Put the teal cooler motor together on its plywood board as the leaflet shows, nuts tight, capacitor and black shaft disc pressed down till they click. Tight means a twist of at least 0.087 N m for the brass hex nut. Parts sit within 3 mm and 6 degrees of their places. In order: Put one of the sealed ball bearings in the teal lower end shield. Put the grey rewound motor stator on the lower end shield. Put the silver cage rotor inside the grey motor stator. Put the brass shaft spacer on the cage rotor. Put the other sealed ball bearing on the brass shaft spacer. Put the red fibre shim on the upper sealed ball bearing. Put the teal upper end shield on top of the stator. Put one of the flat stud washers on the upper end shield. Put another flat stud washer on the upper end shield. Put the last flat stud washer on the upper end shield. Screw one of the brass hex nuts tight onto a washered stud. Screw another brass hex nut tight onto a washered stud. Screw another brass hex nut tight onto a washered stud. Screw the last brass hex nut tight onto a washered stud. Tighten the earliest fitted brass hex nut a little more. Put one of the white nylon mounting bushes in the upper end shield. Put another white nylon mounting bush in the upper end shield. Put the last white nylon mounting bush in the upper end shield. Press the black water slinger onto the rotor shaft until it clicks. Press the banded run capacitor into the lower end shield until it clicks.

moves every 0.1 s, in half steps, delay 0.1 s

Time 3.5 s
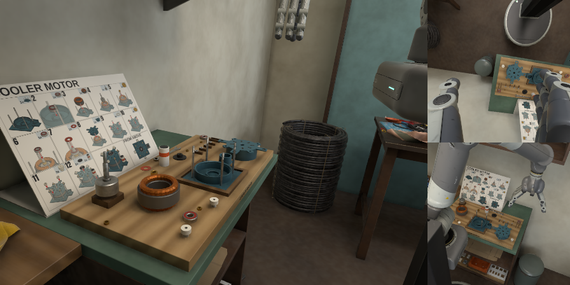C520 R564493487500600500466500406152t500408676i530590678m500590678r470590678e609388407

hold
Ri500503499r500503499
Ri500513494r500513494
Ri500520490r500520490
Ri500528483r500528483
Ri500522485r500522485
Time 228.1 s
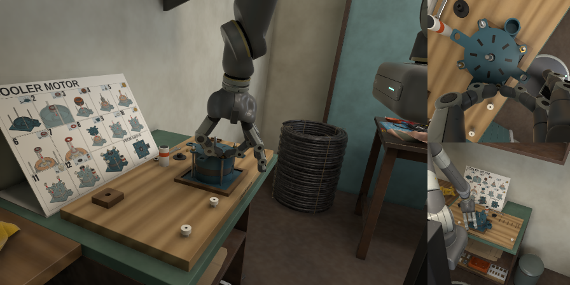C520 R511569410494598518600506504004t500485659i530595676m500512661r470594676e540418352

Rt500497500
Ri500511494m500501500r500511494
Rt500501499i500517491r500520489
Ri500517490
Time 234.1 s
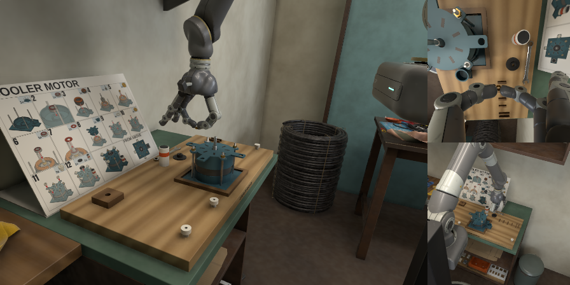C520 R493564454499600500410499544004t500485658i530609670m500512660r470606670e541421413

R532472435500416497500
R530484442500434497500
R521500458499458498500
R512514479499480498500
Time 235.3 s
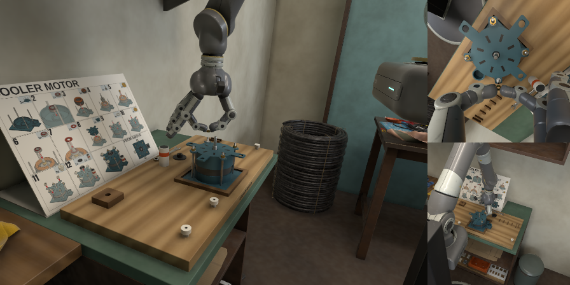C520 R501563439500600500402500481004t500485658i530609670m500512660r470606670e549411412

R498520501
R500516500
R502514499
R500510500
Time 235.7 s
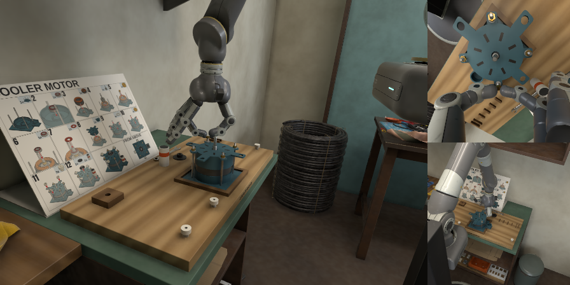C520 R501567439500600500402500481004t500485658i530609670m500512660r470606670e547414413

R500508500
hold
hold
hold
R500502500493506497500m500495498r500500501
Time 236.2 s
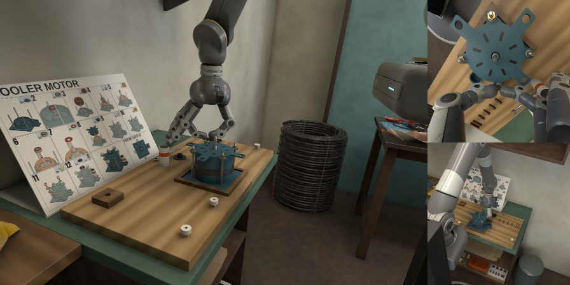C520 R501568439500600500402500481003t500486658i530609670m500512660r470606670e546415413

R498500501487514495500t500504498i500503498m500493497r500496503
R500500503483526493500t500505497i500501499m500493496r500493504
R500500503484542492500m500493496r500494503
R500502503486564488500i500499500r500495502
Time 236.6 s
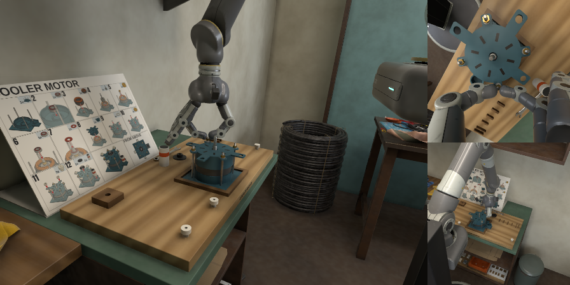C520 R501568439503600492400502492003t500486658i530609669m500512660r470603673e547417418

R500502503490582483500i500501499r500495502
R500500503496594481500e473514475
R501500502503602480500
R500500500506604481500
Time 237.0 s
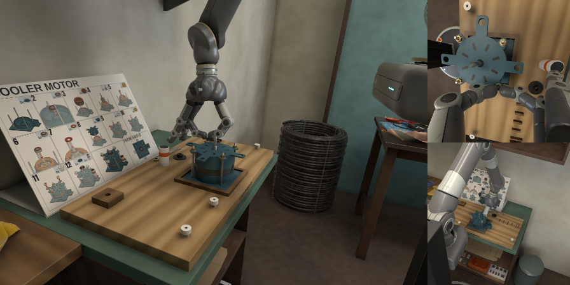C520 R501568439506598481414515548003t500485658i530603673m500511659r470596675e542421416

R500500500506604481500
R500500500508602480500
R500500500508602480500
R500500500508604480500
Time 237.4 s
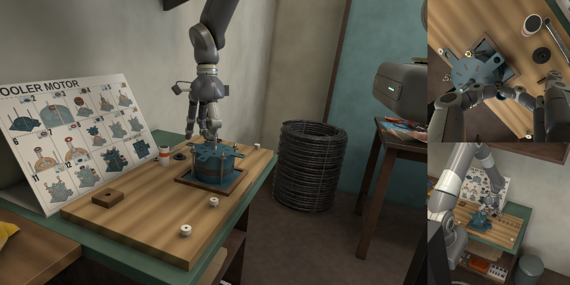C520 R501568439506598481477520595003t500485658i530603673m500511659r470596676e537422408

R500502500508604480500
R500502500508602480500
R500500500506602481500
R501500502506604481500
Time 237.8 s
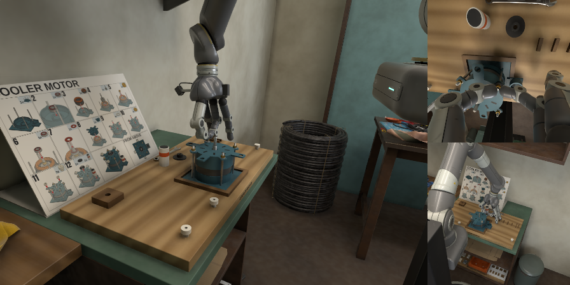C520 R501568439506598481555512582003t500485658i530603673m500511659r470596676e531426398

R501502502508604480500
R500502500508604480500
R500502500508604480500
R500502500506602481500
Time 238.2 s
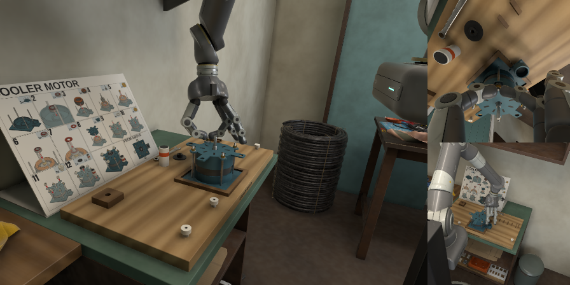C520 R501568439506598481598497517003t500486658i530603673m500512660r470596676e526431388

R502500499506594481500
R503500500503558488500
R503502500502520496500
hold
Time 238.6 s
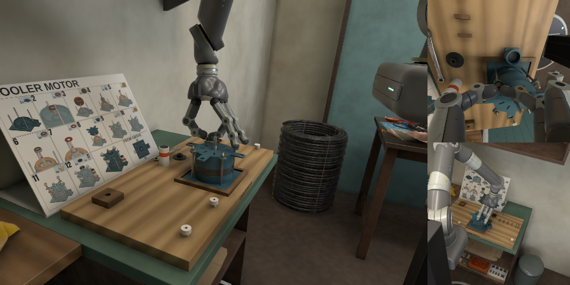C520 R501568439506598482588486454003t500486658i530603673m500512660r470596676e522437380

hold
Rt500503498i500504498m500494497
R503502500498492501500t500501499i500501499m500498499
R503502500498472504500t500499500i500500499m500501500
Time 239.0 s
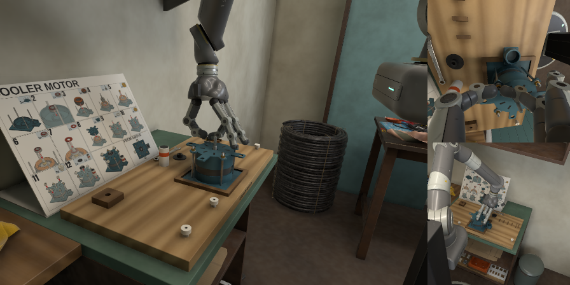C520 R501568439506598482587486453003t500486657i530604673m500512660r470596676e522437380

R501502502496450508500t500498500i500499501m500502500
R500500500495424513500i500496502
R500500500494402519500i500498502
R501498502493392522500i500505497m500501500r500508496
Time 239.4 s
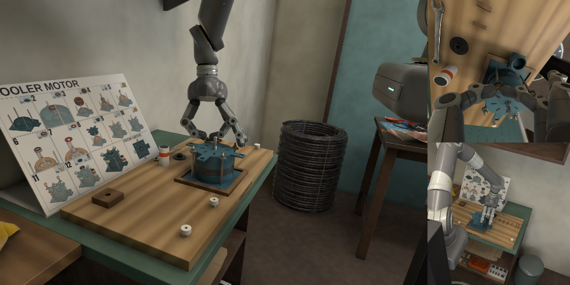C520 R501569439506598482600493498006t500484658i530602674m500514660r470596676e524434385

R501498502492392520500i500515490r500516491
R498500501492392520500i500513491r500516491
R498500501492392520500i500510493r500512493
R500498500493390522500i500506496r500508495e523480540
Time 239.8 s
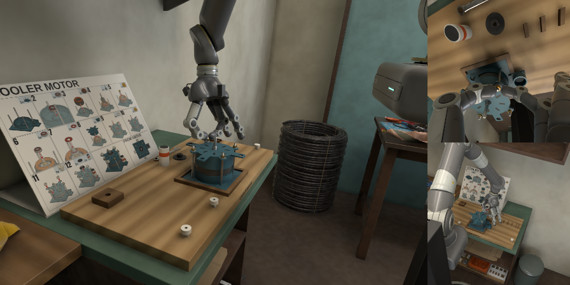C520 R501569439506598481568509573007t500484657i530614666m500514660r470611667e529427395

R500498500493390522500i500506495r500507495
R500500500492392520500
R498500501492392520500i500504497r500505496
R498500501492392520500i500505496r500505496
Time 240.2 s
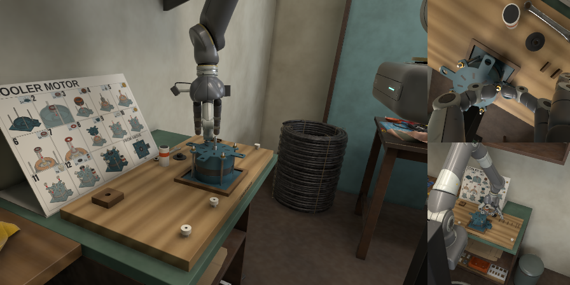C520 R501569439506598481489519598007t500484657i530618663m500514660r470618662e535423405

R500498500492392520500i500505496r500504496
R499498498492392520500
R499500498492392520500i500502498r500502498
R500500500493392522500
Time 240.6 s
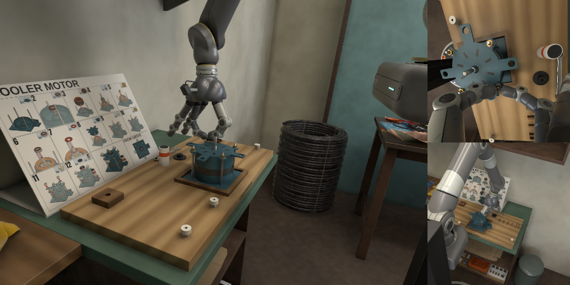C520 R501569439506598481418516555007t500484657i530623658m500514660r470622658e541421414

R500500500493392522500r500502499
R502500499492392520500
R502500499494392519500
R500500500494392519500
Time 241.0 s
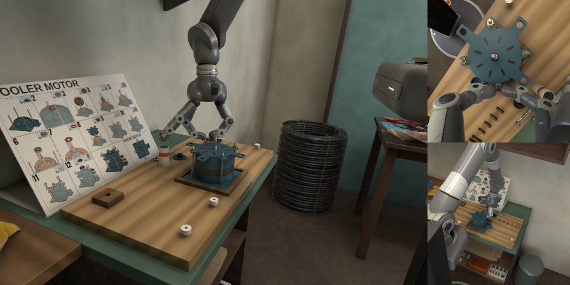C520 R501569439506598481403501474007t500484657i530624657m500514660r470625657e547421424

R502500499492392520500
R502500499492392520500
R500500500494400519500
R500500500497438512500
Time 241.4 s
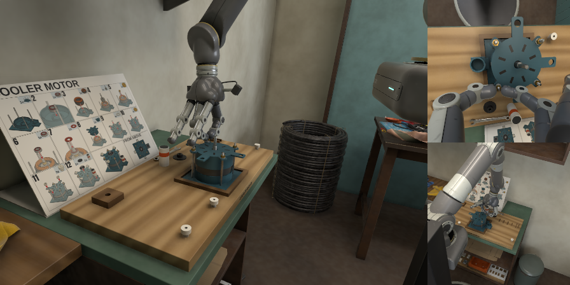C520 R501569439506598482455486412007t500484657i530624657m500514660r470625657e553422432

R500500500498480504500
hold
hold
Rt500504501m500495500
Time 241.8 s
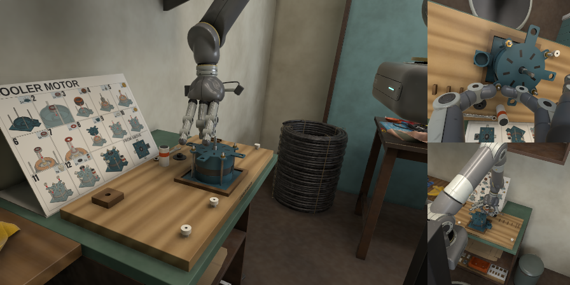C520 R501569439506598482473484405007t500484657i530624657m500514660r470625657e555423435

R502498499500502500500
R502498499500512497500t500505500m500495500
R502500499503528493500t500501499m500497498
R500502497503562488500t500504496i500495504m500492494r500497503
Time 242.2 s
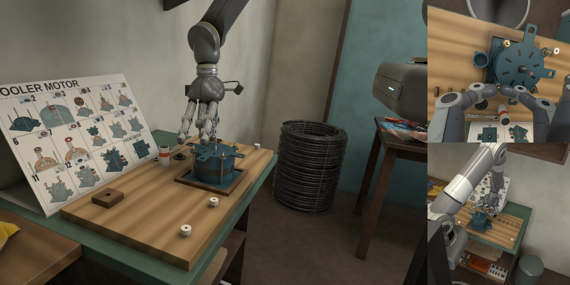C520 R501568439506598481466485407003t500486659i530624657m500512662r470625657e555423435

R499502498506594484500t500507494i500493506m500487491r500493506
R500500500508608480500t500509494i500492506m500486491r500491508
R500500500508610480500i500492506m500486492r500492506e469492453
R501500502508608480500i500492506r500492506
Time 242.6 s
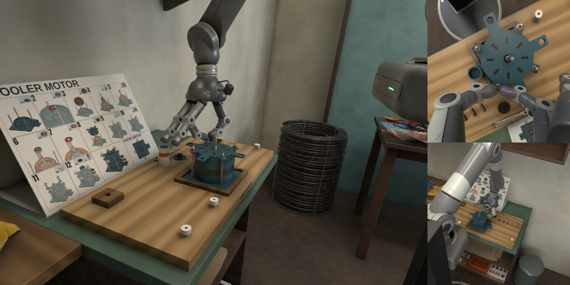C520 R501569439506598481412497452004t500485659i530617663m500512660r470618663e551421429

R501500502508608480500i500492505r500493505
R501500502508608480500i500492505
R503500500508610480500i500492505m500487493
R503500500507610478500i500492505r500501499
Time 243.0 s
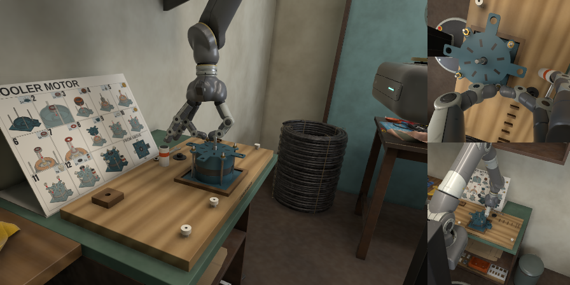C520 R501569439506598482406512533003t500485659i530607670m500511660r470607671e544421419

R503500500507608478500i500492505
R503502500508608480500i500493504
R502502499508610480500
R502500499508610480500
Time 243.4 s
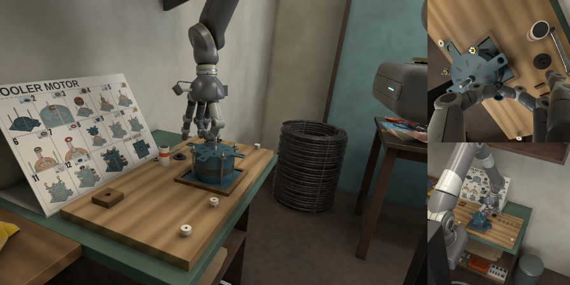C520 R501569439506598482465519592003t500485659i530599675m500512660r470603673e538422410

R502500499508608480500
R502502499508608480500
R502502499507610478500
R502502499507610478500
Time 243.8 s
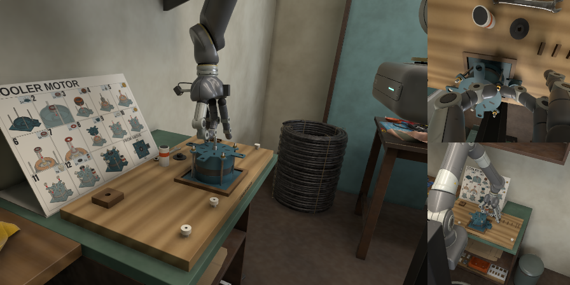C520 R501569439506598482549513586003t500485658i530597676m500512660r470603674e533425400

R502502499508608480500
R502502499508608480500
R502502499508608480500
R502502499508608480500
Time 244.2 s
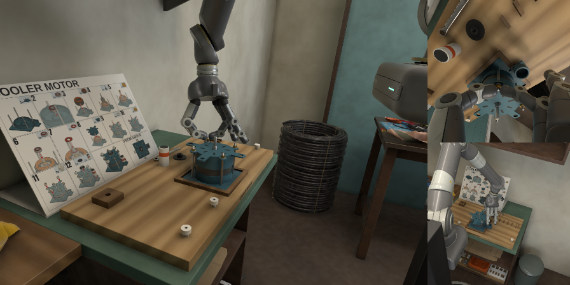C520 R501569439506598481598498521003t500485658i530597676m500512661r470603674e527430390

R502502499507608478500
R502502499507608478500e474546450
R502502499506600481500
R500500497503562488500
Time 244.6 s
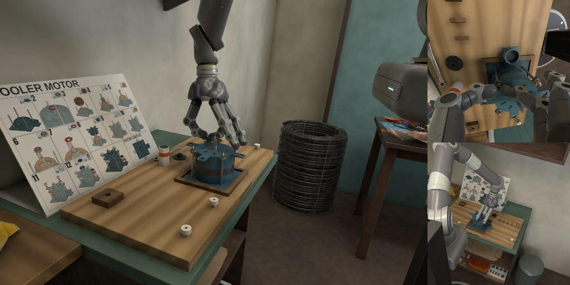C520 R501569439506598482580484442003t500486657i530597676m500512661r470603674e521438379

hold
R502502499500502500500
hold
hold
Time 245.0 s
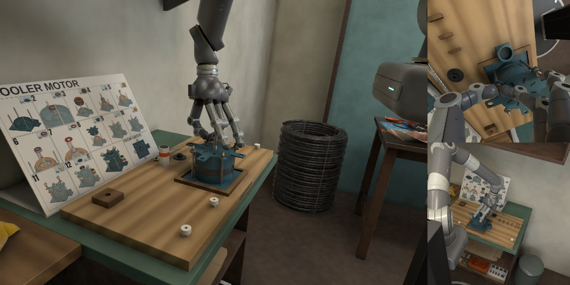C520 R501569439506598482567483428003t500486657i530597676m500512661r470603674e520442376

R502502499500496500500t500506497m500489494r500504498
R502502499500492500500t500502499m500496498r500502499
R502502499498474504500t500499500m500501500r500499500
R502502499496450508500t500498500m500502500r500498501
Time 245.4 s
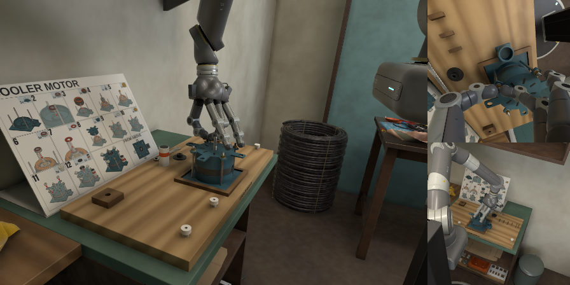C520 R501569439506598482571483431003t500486657i530597676m500512661r470605672e520441376

R502502499495422513500t500498500m500503500
R500500500494398519500t500498500r500497502
R501498502493388522500i500503498m500502500r500501500
R501498502492388523500i500505497r500504498
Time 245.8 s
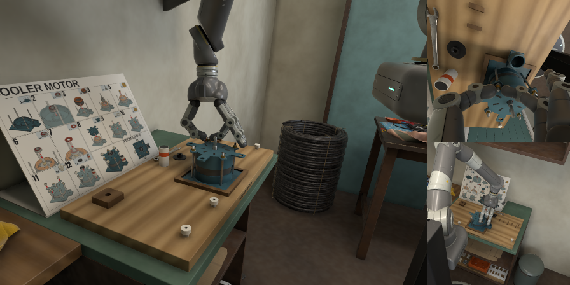C520 R501569439507598482599491489008t500483657i530597676m500515661r470602674e523435383

R500498503492388520500t500501500i500516491r500511493
R498500501492386520500i500516490m500499499r500516489
R497500500492386520500i500515490r500511492
R500498500493388522500i500511491r500507495
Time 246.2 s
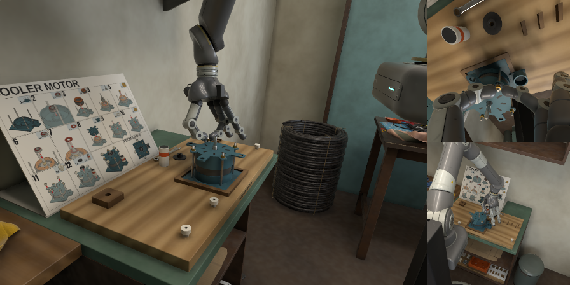C520 R501569439507598482571508570008t500484657i530613667m500515661r470614666e529428394

R501498502492388523500t500500501i500511491r500505496
R500498500491388521500i500508493r500505496
R500500500492388520500r500506495
R498500501492388520500r500505495
